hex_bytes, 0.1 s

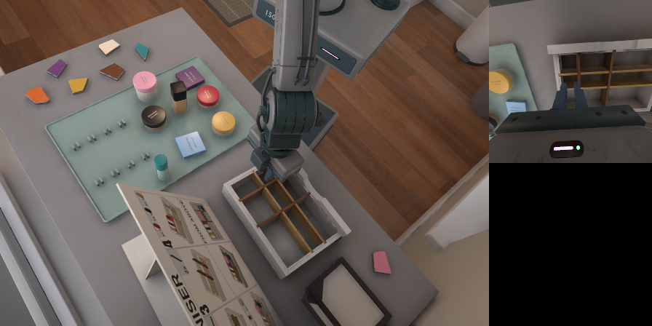R 139 646 318, 3 100 2, 59 -1 -81, 13. Camera 721, 13 88 46, 99 -14 0

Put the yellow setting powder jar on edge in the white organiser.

7CA6EE7DC81B8C37AAD78
